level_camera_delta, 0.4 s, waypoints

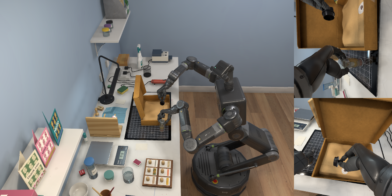R 62 1283 1553, 4 87 -50, -95 18 25, 0, tips 16 40 124, 17 51 126, 6 45 64, -10 43 57, -21 42 52. L 53 1342 1367, -45 79 -42, 68 0 -73, 31, tips 16 -23 124, 25 -69 125, 7 -69 125, -10 -43 56, -22 -42 51. Base. Camera 1436, -3 63 78, 100 5 0

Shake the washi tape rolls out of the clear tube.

R500500500500500500500t502508497i501495499m500500500r500500500l500500500 L498494474504500500485t504462485i497519494m499519492r500500500l500500500 B500500500
